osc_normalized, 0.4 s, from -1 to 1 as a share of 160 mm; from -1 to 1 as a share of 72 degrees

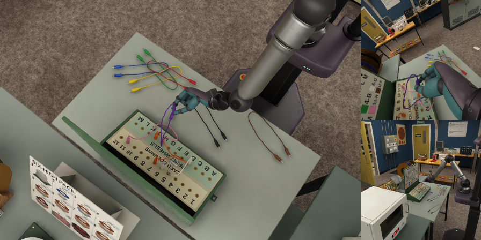R 592 -192 1085, 78 -32 -53, -47 -86 -17, 0, tips 18 37 125, 15 60 126, 7 45 63, -10 43 56, -22 42 51. Base. Camera 910 75 2192, -25 -20 -95, -61 80 -1

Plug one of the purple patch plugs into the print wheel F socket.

[0.253, 0.253, -0.572, 0.000, 0.000, 0.000, 0.99, -0.006, -0.002, 0.000, 0.000, 0.000, 0.000, 0.000, 0.000, 0.000, 0.000, 0.000, 0.000, 0.000, 0.000, 0.000, 0.000, 0.000, 0.000]
